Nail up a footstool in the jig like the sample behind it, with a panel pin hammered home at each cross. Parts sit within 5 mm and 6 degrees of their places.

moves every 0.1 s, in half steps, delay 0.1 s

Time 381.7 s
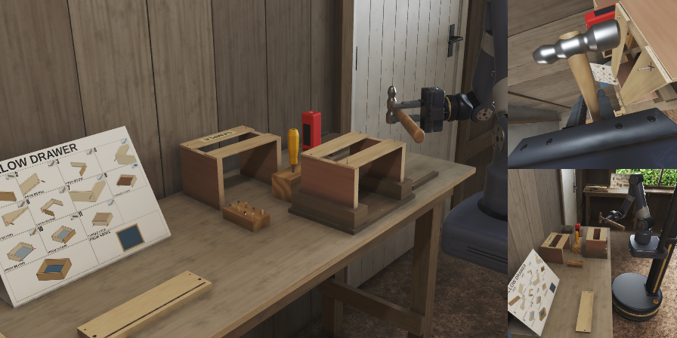C521 R587613640400503492503600501023e647530619

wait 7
R502498501
hold
R500498500
hold
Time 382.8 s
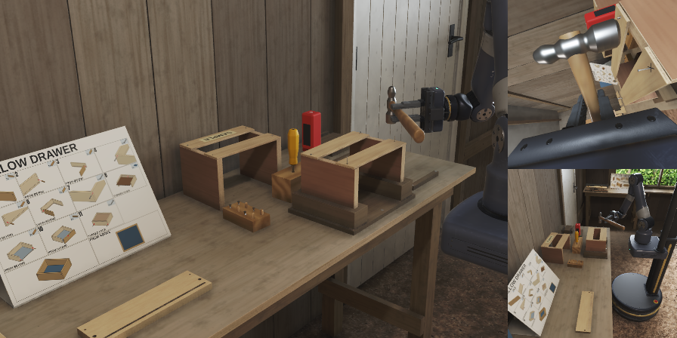C521 R587613640400503492503600501023e647530619

hold
R517422450500500533500
R529358410499500559500
R525392430499502544500
R505484476501500512500
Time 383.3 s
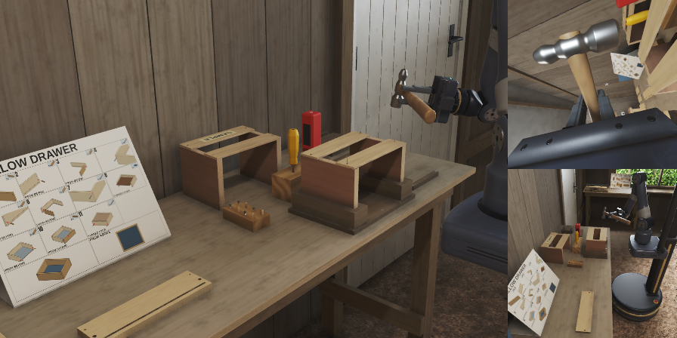C521 R591595629403478493478598500023e648527612

R478640500504500460500
R462746502506500423500
R489572499502498477500
R529322500497498552500
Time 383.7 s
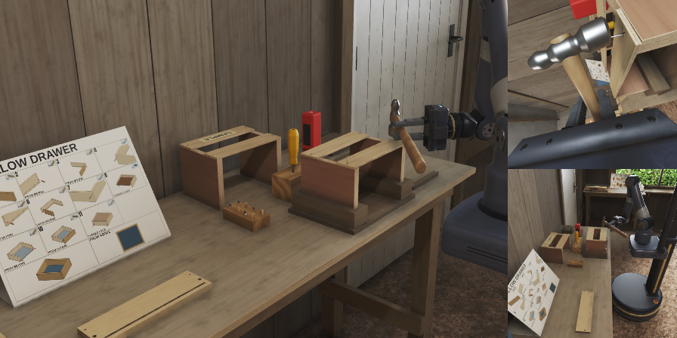C521 R586624627400506492505600503028e646535627

R537296496492498558500
R517420492
R483598503501502470500
R461744503506502423500
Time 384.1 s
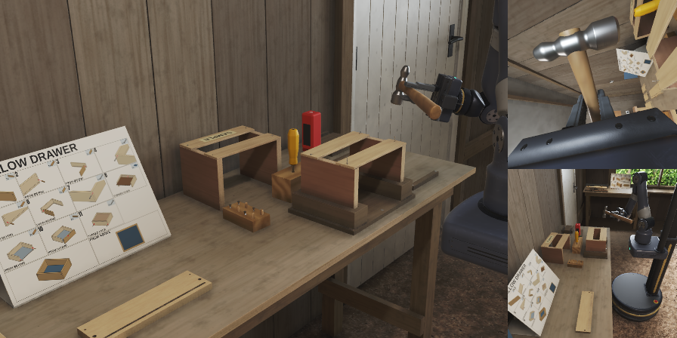C521 R590604628401486493486599501023e648529617

R483618499504500464500
R524354500499500544500
R540282495494498564500
R524384491501498536500
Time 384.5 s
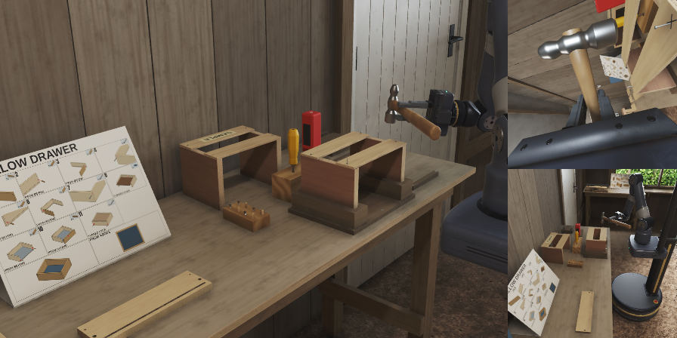C521 R590601628402484493484599500024e647530619

R490562502501500485500
R461728503506502432500
R476664500504500449500
R516402499501498527500
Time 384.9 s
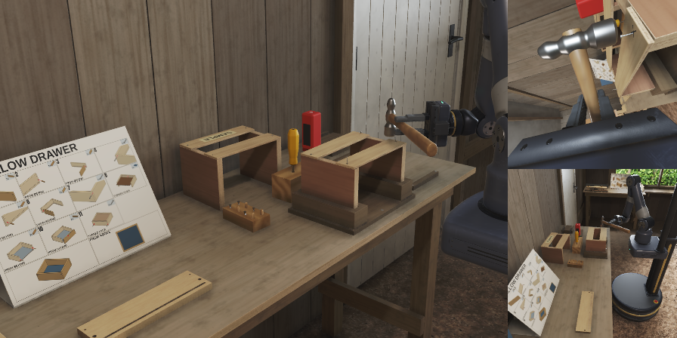C521 R587623628400504492504600501024e646534625

R538278498496500564500
R528358491501500545500
R497524501502500496500
R467698504504500440500
